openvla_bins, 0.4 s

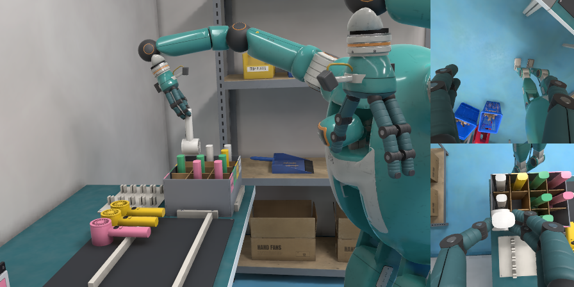R -96 -102 1489, 51 86 9, -17 20 -96, 21, tips 0 -20 145, 12 21 147, -12 17 146. L 226 16 677, 5 97 23, -34 -20 92, 126, tips 0 75 145, 12 -74 147, -12 -74 147. Base. Camera 497, -5 -97 -23

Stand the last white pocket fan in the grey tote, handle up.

129 144 132 128 129 129 13 128 125 129 128 129 128 128 130 129 128 128 128 128 128 128 255 128 128 128 128 128 128 128 128 128 128 128 128
